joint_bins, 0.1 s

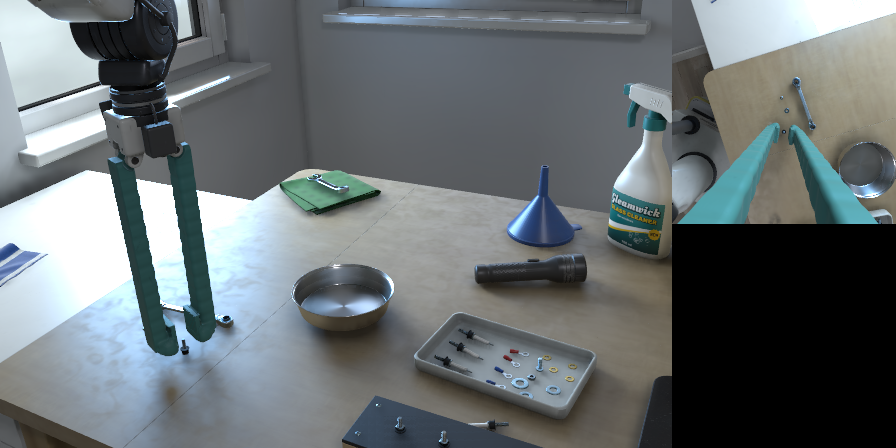R joints -59 1 127 0 52 127, 318 420 41, 0 -1 -100, 93 36 0, 24. Torso joints 154. Camera 335 -423 569, 22 88 -43, 96 -27 -6

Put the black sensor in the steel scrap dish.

128 128 128 128 128 128 27 128
